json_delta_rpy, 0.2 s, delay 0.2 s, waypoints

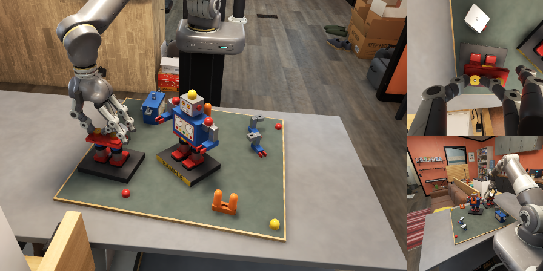R 713 -277 157, 1 2 -100, 16 99 2, 19, tips 0 -23 175, 30 96 176, 0 20 177, -30 97 175. Base. Camera 1499 43 752, -80 -1 -60, -4 100 5

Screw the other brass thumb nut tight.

{"arm": {"position": {"x": 0.0, "y": 0.1, "z": -1.8}, "rotation": {"roll": 0.0, "pitch": 0.0, "yaw": -4.0}, "grip": 0.02, "thumb": {"thumb_x": 0.0, "thumb_y": 22.5, "thumb_z": -9.9}, "index": {"index_x": 0.0, "index_y": -1.7, "index_z": 0.6}, "middle": {"middle_x": 0.0, "middle_y": -32.2, "middle_z": -15.6}, "ring": {"ring_x": 0.0, "ring_y": -2.4, "ring_z": 0.8}}, "base": {"forward": -0.1, "left": 0.0, "turn_left": 0.0}}
